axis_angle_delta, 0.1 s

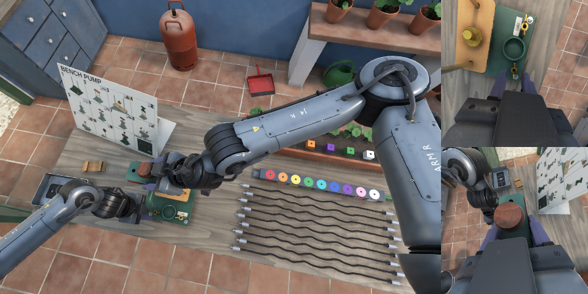R 385 139 321, 29 67 -69, 92 -39 0, 60. L 326 233 70, -9 -26 -96, -94 35 0, 34. Base. Camera 214 -12 880, 35 -8 -93, -21 -98 0

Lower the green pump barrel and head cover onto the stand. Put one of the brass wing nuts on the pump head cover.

right position: 0.0 0.0 0.0; rotation: 0.99 -0.15 0.03 0.6; gripper: 5.0
left position: 0.1 0.0 0.0; rotation: 0.29 -0.95 0.07 0.1
base: 0.0 0.0 0.0
